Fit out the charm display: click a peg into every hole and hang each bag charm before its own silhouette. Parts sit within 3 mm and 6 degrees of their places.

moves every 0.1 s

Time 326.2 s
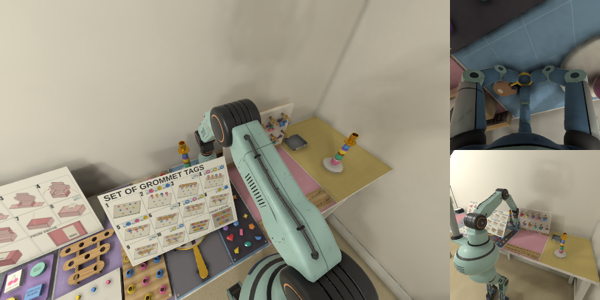C547 R479692389500600500412500547021t500480632i516509632m484509632e508569334 E475547

hold
R500496500t500502499m503498498
R500489500i496498498
R500478500
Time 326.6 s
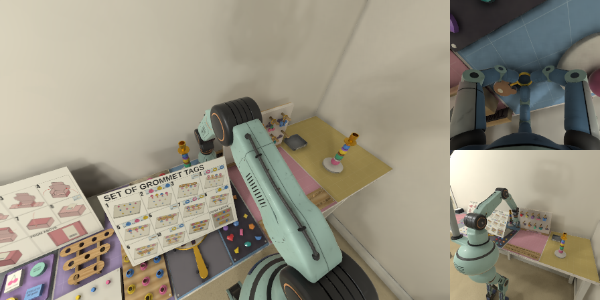C547 R479689388500600500412500547021t500480632i516509632m484509632e508567333 E475547

R501468499m504498498
R503457496
R505449491500501500500t500503499
R505443488500504501500i496497498
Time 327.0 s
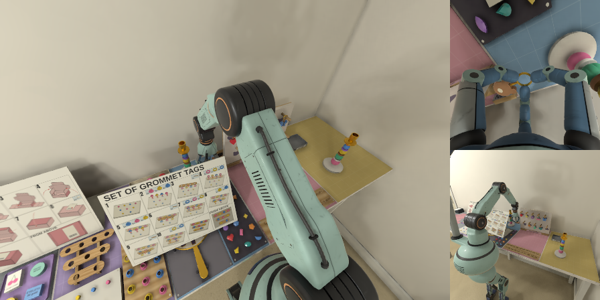C547 R481669386499600501412499548021t500480632i516509632m484509632e512554327 E475547

R506440488500507500500i496497497m505498497
R506439488502510500500t500503498
R505438488506513501500
R509439486510515502500
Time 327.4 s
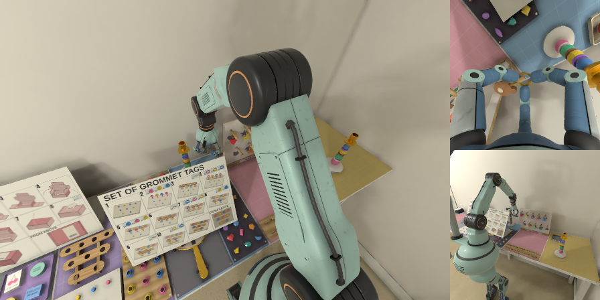C547 R483642381498600508422494562021t500480632i516509632m484509632e518536313 E475547

R514441483515514503500
R522452483518514505500
R528466485519514508500
R533482490519513511500
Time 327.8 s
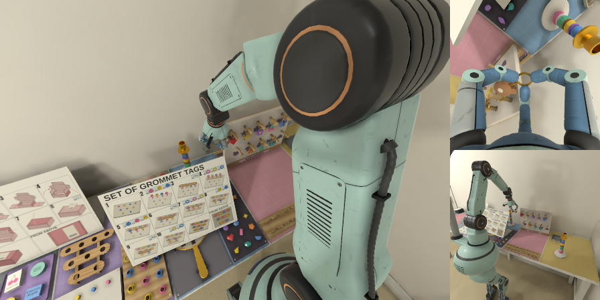C547 R492624375494595532436472571021t500480632i516509632m484509632e530518291 E475547

R538495493519514513500
R537507495517514516500
R532515496514512518500
R529520499512510519500
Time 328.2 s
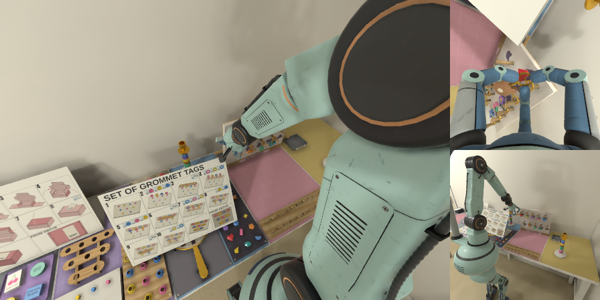C547 R509627374480578559465438570021t500480632i516509632m484509632e538514281 E475547

R528522502510509520500
R525524504508509522500
R522526505507509523500
R519528506506509525500
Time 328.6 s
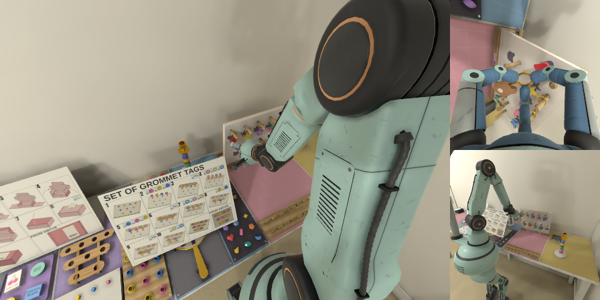C547 R519638375465562571498424565021t500480632i516509632m484509632e541518294 E475547

R514529507505510527500
R511529508505510528500
R508528508505510528500
R506526507506509528500
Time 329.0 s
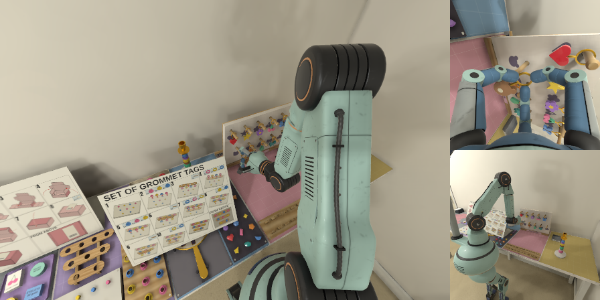C547 R523650379455540580539428558021t500480632i516509632m484509632e547535320 E475547

R504523506507509529500
R503519505509508528500
R502515504511507527500
R501511502510505522500
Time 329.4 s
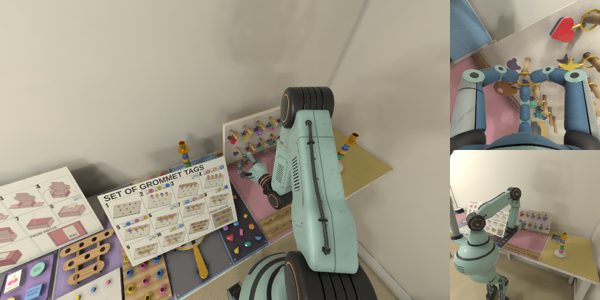C547 R525656381454513588569443545021t500480632i516509632m484509632e551563341 E475547

R499506501508503515500
R499502501505502509500
hold
hold
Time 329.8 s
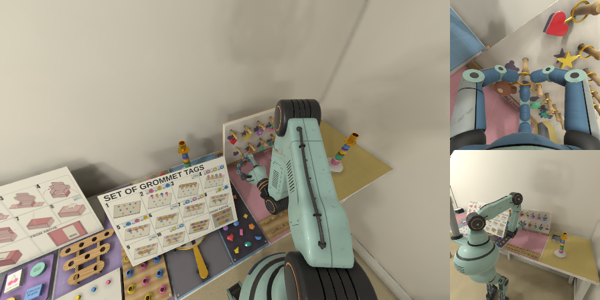C547 R525658381456500590578451539021t500480632i516509632m484509632e550574345 E475547

R498500506502499497500
R495500513504498495500
R493500518503498496500
R492500518502499498500
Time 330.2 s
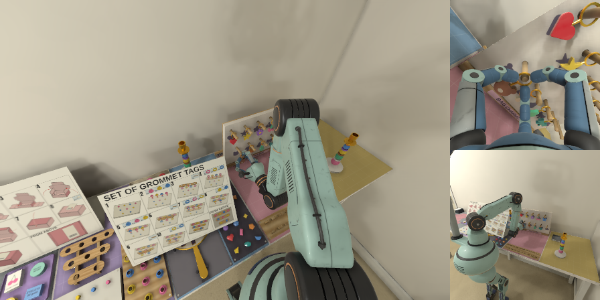C547 R522658387453498588575445538021t500480632i516509632m484509632e549573345 E475547

R492501516
R493502514500500499500
R494502512
R496502509i497498499m504499498
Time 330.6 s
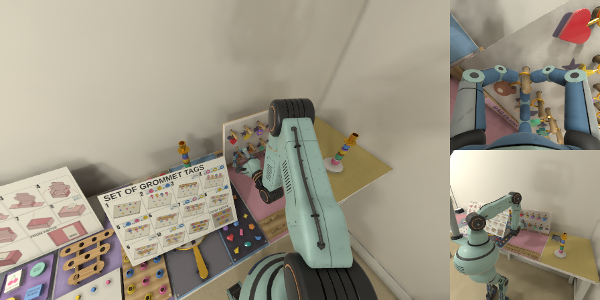C547 R519658393453498588574444538021t500480632i516509632m484509632e546573345 E475547

R498501505t500501499i499499499m501500499
R499500502t500499500i501501500m499500500
Rt500496500i503502500m497501500
Rt500494500i504503500m495502500
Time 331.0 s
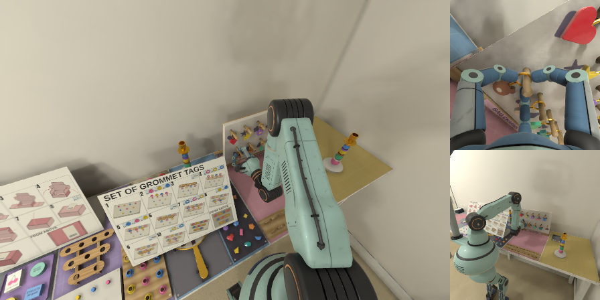C547 R519658394453498588574444538025t500478632i517510632m483510632e545573345 E475547

Rt500496500i504502500
Ri503502500m497502500
Rm498501501
Rm499501501
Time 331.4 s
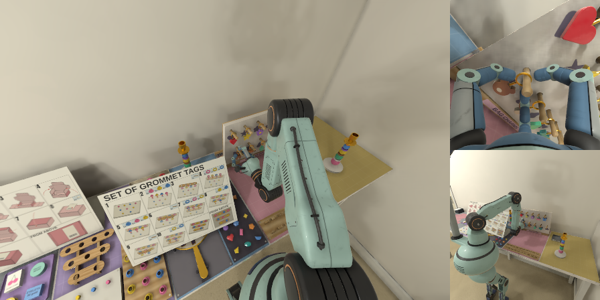C547 R519658394453498588574444538032t500475632i521512632m479512632e545573345 E475547

hold
hold
Ri501500500
hold
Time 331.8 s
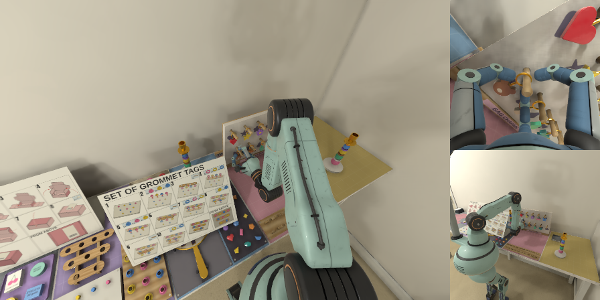C547 R519658394453498588574444538033t500475632i521512632m479512633e545573345 E475547

hold
hold
hold
hold
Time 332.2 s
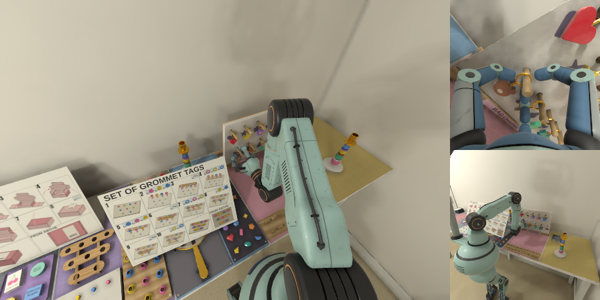C547 R519658394453498588574444538033t500475632i522512632m479512633e545573345 E475547

hold
hold
hold
hold
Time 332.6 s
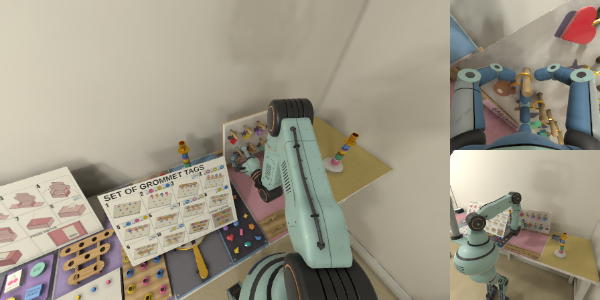C547 R519658394453498588574444538033t500475632i522512632m479512633e545573345 E475547

hold
hold
R504499493
R507498486
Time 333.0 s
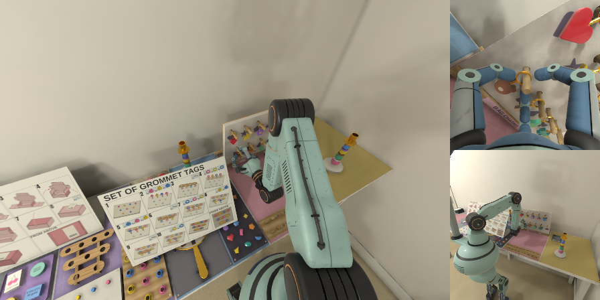C547 R520658392453499588574444538033t500475632i522512632m479512633e546573345 E475547

R511498479500501500500
R513498475499501500500t500505500i496498500m504498500
R509497481496500497500
R505495490491499494500m504498500
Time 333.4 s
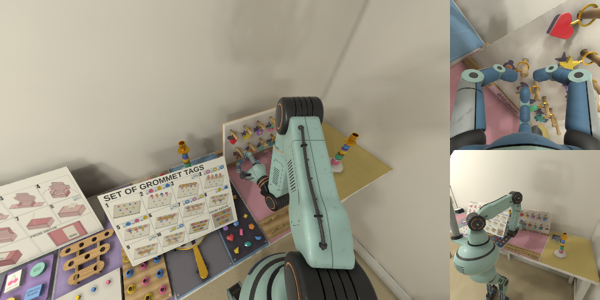C547 R524657383454504589572444540026t500479632i519511632m482511633e550571344 E475547

R501489494486497490500t500503500i496498500m504497500
R500483495483497486500i496498500m504497500
R500478494482497484500t500503500i496498500m504497500
R500475493483498484500t500503500i496498500m505498500
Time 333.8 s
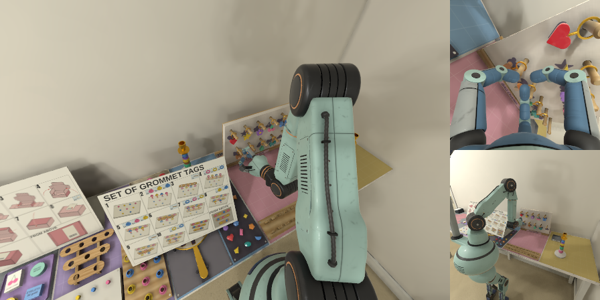C547 R525650381455535582559442557018t500482632i515509632m486508633e550546330 E475547

R499473491485499484500t500504500i496498500m505498500
R497472490486500484500t500504500i496498500m505498500
R495472489487501484500t500504500i496498500m504498500
R494472488487502484500t500504500i496498500
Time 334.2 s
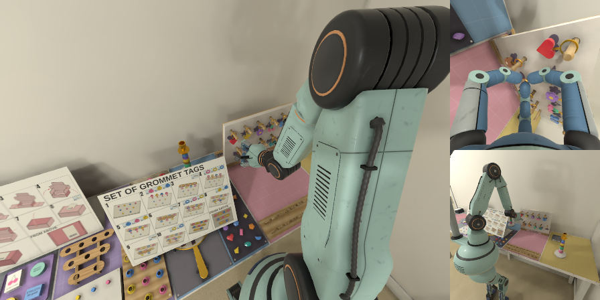C547 R523639376466559573546442568008t500487632i510506632m491505633e544522303 E475547

R492476490487503484500t500504500i497498500
R489482494487502483500t500501499i498498498m503498498
R484490498485500484500t500502500i499499500m500499500
R480497500482499485500
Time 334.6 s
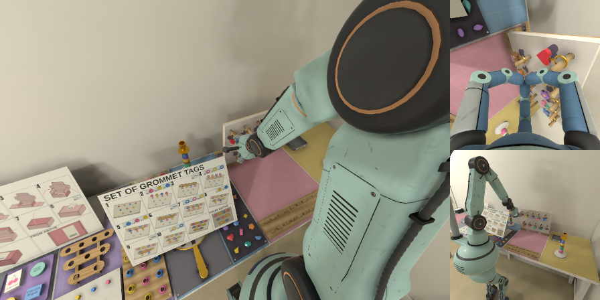C547 R518632373484579559534448579002t500490632i508505632m493504632e540515284 E475547

R480507505478498485500t500501501m499501501
R480516508476498486500
R478522509474503491500
R476524508475508495500
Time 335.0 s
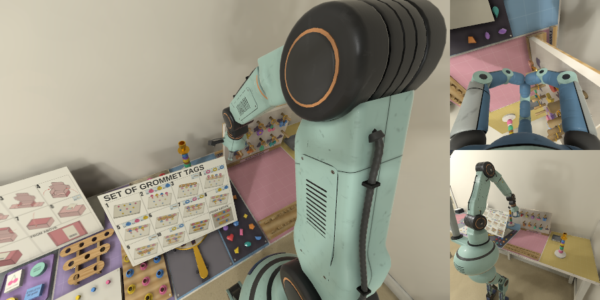C547 R509640375499596526528475593003t500490633i508504632m492505633e533520296 E475547

R468525500477508497500
R459524491479504498500
R453525481483496498500
R451526475487489499500
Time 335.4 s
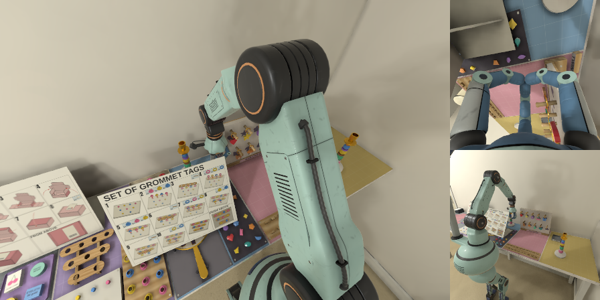C547 R490651369503600498528501596003t500491633i508504632m492505633e521532310 E475547

R450525472491486500500
R449523472494486502500
R446521476497488504500
R444519483499490506500
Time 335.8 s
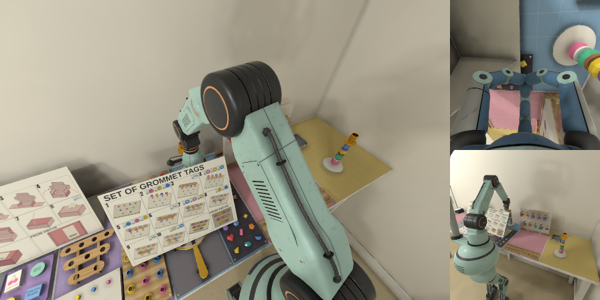C547 R467661358502600491508509599003t500491633i508504632m492505633e508540313 E475547

R442519489500491507500
R441519492501493507500
R441521494501493507500
R443523495501493508500
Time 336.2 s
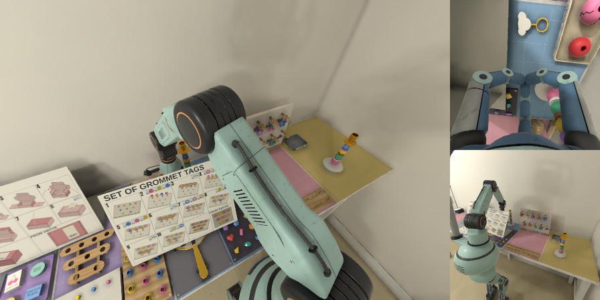C547 R441669354494599491496509600003t500491633i508504632m492505633e495551313 E475547

R449525496501493508500
R458525497500494507500
R472522499500496505500
R485516500500497503500
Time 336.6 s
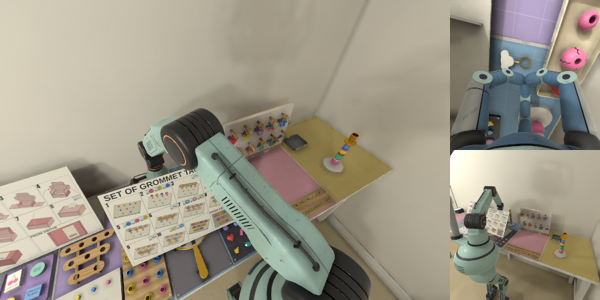C547 R425679352487599490487509599003t500491633i508504632m492505633e486564314 E475547

R495508501
hold
hold
R500499500
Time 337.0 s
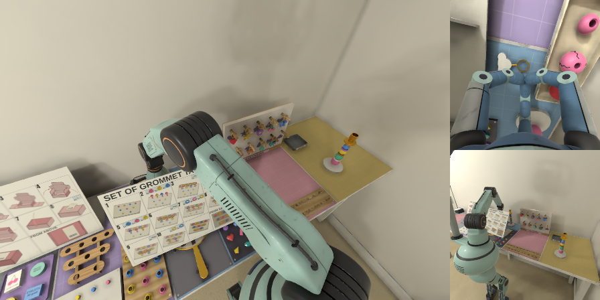C547 R424681352486599490486508599003t500491633i508504632m492505633e485566315 E475547

hold
R500500500
R500503499
R498509498
R497515496500501500500
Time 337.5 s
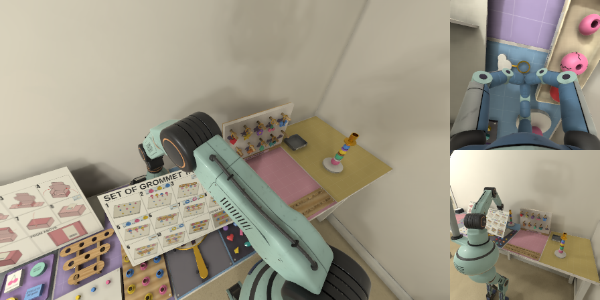C547 R423682352486599490486508599003t500491633i508504632m492505633e484567315 E475547

R496521495
R497522495500501500500
R498517497
R499510499
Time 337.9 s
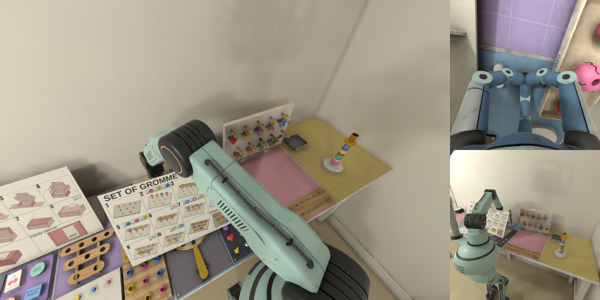C547 R422691350486599490487509599003t500491633i508504632m492505633e482572315 E475547

hold
hold
hold
R503501500500501500500
R507501500500502500500
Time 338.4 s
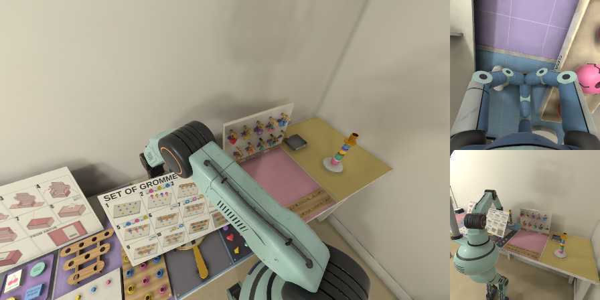C547 R422691350486599490488508599002t500491632i508504632m493505632e482572315 E475547

R513502500500504500500
R517502501500506500500m498500501
R521501504499508500500
R523501507499510500500t500499501
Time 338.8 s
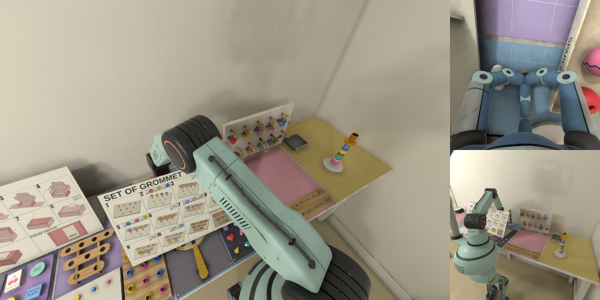C547 R429692351485598491497509600001t500491632i508504632m493504632e485569317 E475547

R523501510500511500500m497500501
R523501510500511500500
R522501511500511500500t500499501m497501502
R520501510500511500500
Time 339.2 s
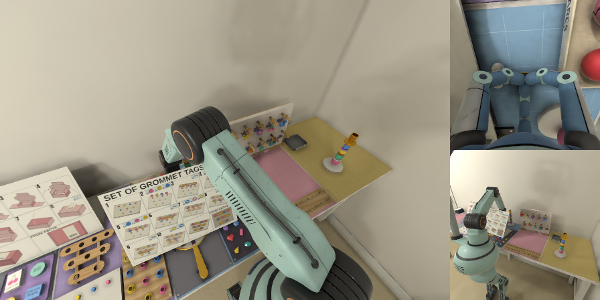C547 R438692355483598493513509599002t500491632i508504632m492504632e490565319 E475547

R516501508500509499500t500499501
R511501505500505499500m497502502
R505501502500502500500
R502501501
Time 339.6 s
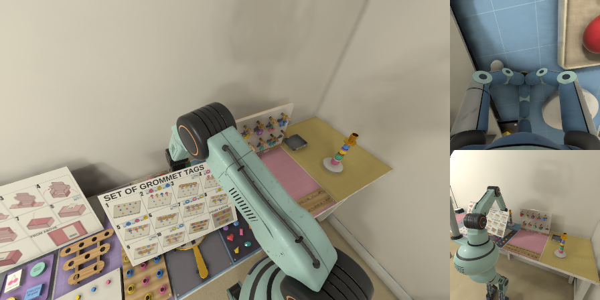C547 R443692357483598495522509597002t500490633i508504632m492504632e492564321 E475547

Rm497503503
hold
R501500500t500498501i502501500m495504503
R501495500m495505503
R500490500500501500500t500493501i505503500m491507503
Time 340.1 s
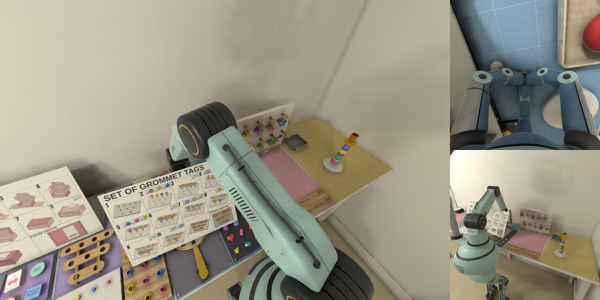C547 R443691357483598495522509597006t500489633i509505632m490506633e493563320 E475547

R500487500500504499500t500485500i513507500m486509500
R500486500500508497500t500487499m490505498
R500486501500514494500
R500486501499520492500m499500499
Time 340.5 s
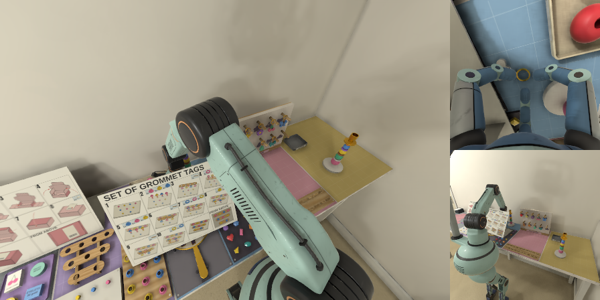C547 R444685358487599496535508593033t500475633i521511632m478513633e493559318 E475547

R501488501500523492500i501501500
R501491501501523492500
R500495501502518493500
R500498500501511495500
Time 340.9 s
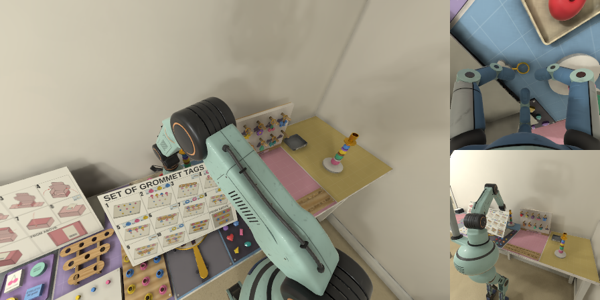C547 R444681358498600500563502578034t500475632i522512632m479512632e491558316 E475547

R500499500501505498500
hold
hold
hold
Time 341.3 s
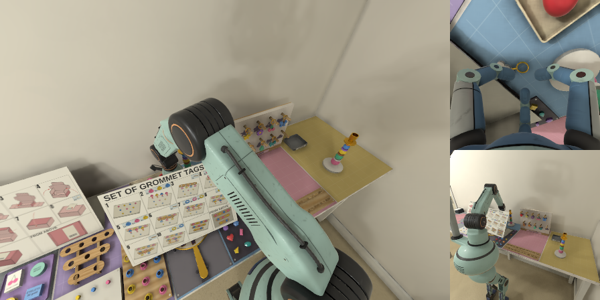C547 R444681358500600500566500575034t500475632i522512632m479512632e491558315 E475547

R500504500500504500500
R500508499500508500500
R501511498500511500500
R502514497500512500500
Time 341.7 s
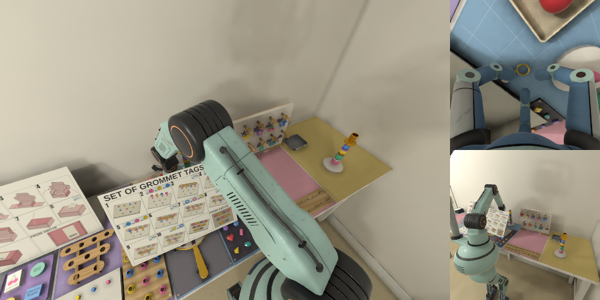C547 R444684358500600500574500568034t500475632i522512632m479512632e490560316 E475547

R501517498500511500500
R500518499500507500500
R500515499500504500500
R501511499
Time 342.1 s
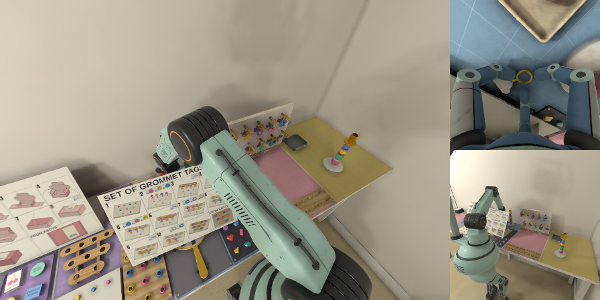C547 R445691357500600500581500558034t500475632i522512632m479512632e488564317 E475547

R501506500
hold
hold
Rt500506500i496498500m504498500
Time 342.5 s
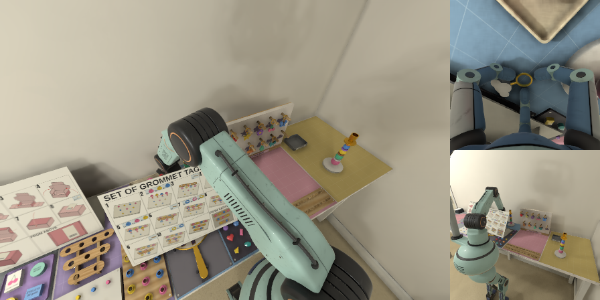C547 R445692357500600500581500558034t500475632i522512632m479512632e488565318 E475547

hold
Ri496498500m504497500
Rt500503500i496498500m503498500
Rt500500499i497499499m502498499
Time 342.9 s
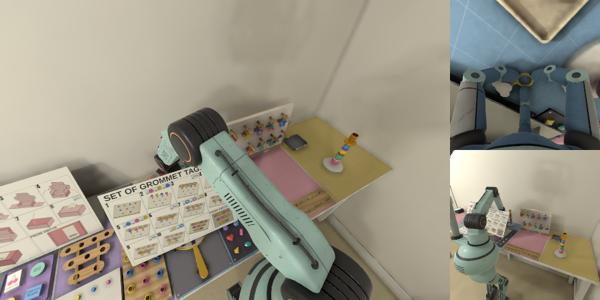C547 R445692357500600500581500558024t500480633i517510632m483510633e488565318 E475547

Rt500502498i495497497m505497497
Ri497498498m503498498
Rm503498498
hold
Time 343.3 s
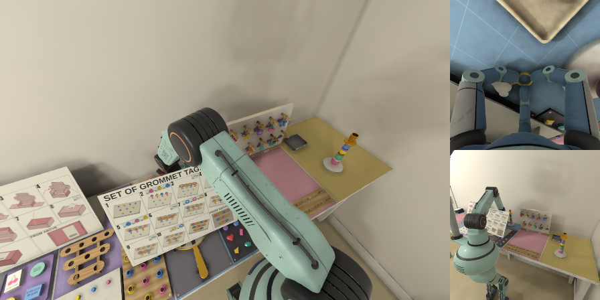C547 R445692357500600500581500558021t500481632i516509632m484509632e488565318 E475547

hold
R499493502i497498498
R498484504t500502499
R498474503500499500500
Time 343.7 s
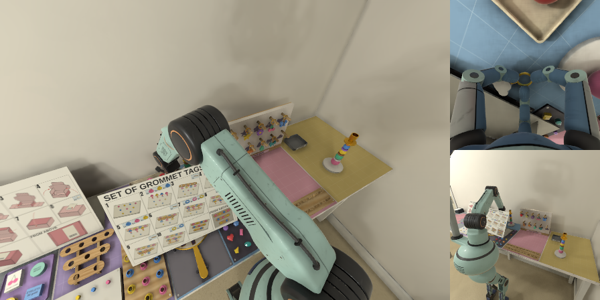C547 R445688358500600500581500558021t500481632i516509632m484508632e489564317 E475547

R499465501499497500500m504499498
R500454500498492500500
R502445499497487501500t500503499
R508442494495484501500i496497498m504498498
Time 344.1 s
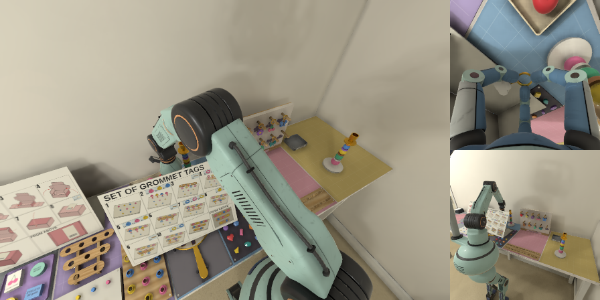C547 R445667357499600497572503569021t500481632i516509632m484509632e494552313 E475547

R516444490492484501500
R527451488489486502500
R537461489487489503500
R543476496487493505500
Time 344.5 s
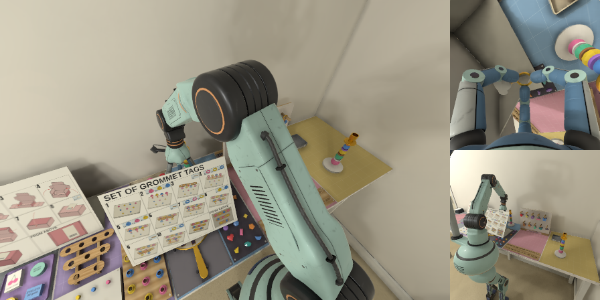C547 R456648353497599484558515580021t500481632i515509632m484509632e506538309 E475547

R545490505489497508500
R544506516493499511500
R545518524497499514500
R547528525503499515500
